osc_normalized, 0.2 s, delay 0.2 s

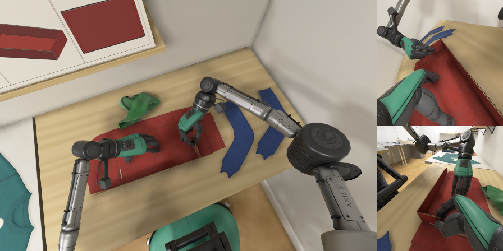R 470 -144 41, -54 2 -84, 5 100 -1, 0, tips 15 38 123, 23 50 124, 7 50 125, -10 43 56, -22 42 51. L 505 48 15, 2 -3 -100, 1 100 -3, 96, tips 16 11 122, 21 -106 124, 4 -106 125, -13 -107 122, -28 -104 102. Base. Camera 300 -54 676, 35 -14 -93, -38 -93 0

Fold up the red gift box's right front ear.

[-0.041, 0.003, 0.036, -0.015, -0.203, -0.005, 1.00, 0.000, 0.000, 0.000, 0.000, 0.000, 0.000, 0.000, 0.000, 0.000, 0.000, 0.000, 0.000, 0.000, 0.000, 0.000, 0.000, 0.000, 0.000, 0.000, 0.000, 0.000, -0.81, 0.000, 0.000, 0.000, 0.000, 0.000, 0.000, 0.000, 0.000, 0.000, 0.000, 0.000, 0.000, 0.000, 0.000, 0.000, 0.000, 0.000, 0.000]
